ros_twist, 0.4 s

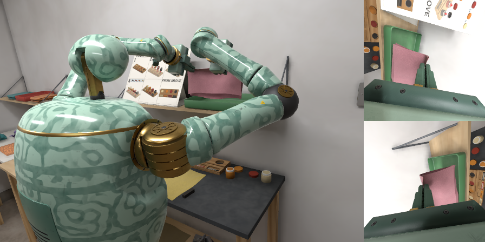R 538 -162 531, 89 -1 -46, -46 1 -89, 2. L 535 27 531, 89 1 -45, 45 -1 89, 2. Base. Camera -304 -580 613, 74 61 -28, 61 -79 -9

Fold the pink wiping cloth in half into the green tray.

right_twist: {linear: {x: 0.000, y: 0.000, z: 0.000}, angular: {x: 0.00, y: 0.00, z: 0.00}}
right_gripper: {position: 0.000}
left_twist: {linear: {x: 0.000, y: 0.000, z: 0.000}, angular: {x: 0.00, y: 0.00, z: 0.00}}
left_gripper: {position: 0.001}
cmd_vel: {linear: {x: 0.000, y: 0.000}, angular: {z: 0.000}}
